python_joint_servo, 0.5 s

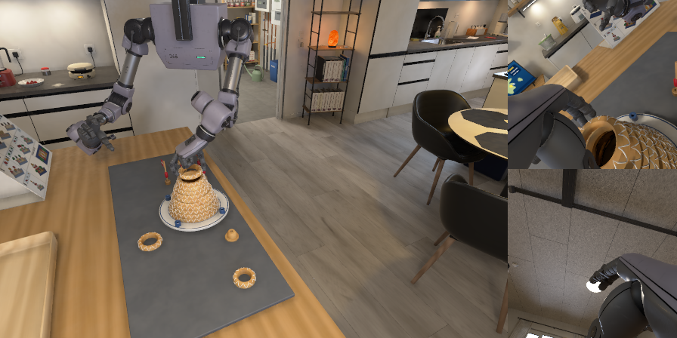R joints 3 24 88 158 -57 -105, 510 -177 1132, 57 82 0, 13 -9 99, 93, tips 15 -7 124, 25 101 126, 5 101 126, -11 40 66, -27 38 59. L joints 27 -7 98 28 -105 -51, 538 125 1039, -1 -2 -100, -40 92 -2, 79, tips 15 1 125, 25 -96 127, 5 -89 126, -12 -43 56, -28 -41 51. Torso joints 663. Base. Camera 1376 459 1583, -84 -11 -53, -14 99 1
right.servo_j([0.051, 0.418, 1.542, 2.750, -0.998, -1.830])
right.gripper.move(0.093)
right.move_thumb(0.015, -0.007, 0.124)
right.move_index(0.025, 0.101, 0.126)
right.move_middle(0.005, 0.101, 0.126)
right.move_ring(-0.011, 0.040, 0.066)
right.move_little(-0.027, 0.038, 0.059)
left.servo_j([0.464, -0.129, 1.705, 0.495, -1.834, -0.898])
left.gripper.move(0.079)
left.move_thumb(0.015, 0.001, 0.125)
left.move_index(0.025, -0.096, 0.127)
left.move_middle(0.005, -0.089, 0.126)
left.move_ring(-0.012, -0.043, 0.056)
left.move_little(-0.028, -0.041, 0.051)
torso.move(0.663)
base.move(0.000, 0.000, 0.000)

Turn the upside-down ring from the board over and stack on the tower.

right.gripper.move(0.092)
right.move_thumb(0.015, -0.007, 0.125)
right.move_index(0.026, 0.101, 0.126)
right.move_ring(-0.012, 0.040, 0.066)
left.servo_j([0.448, -0.118, 1.669, 0.518, -1.791, -0.910])
left.gripper.move(0.064)
left.move_thumb(0.015, -0.006, 0.126)
left.move_middle(0.005, -0.082, 0.125)
left.move_ring(-0.012, -0.042, 0.056)
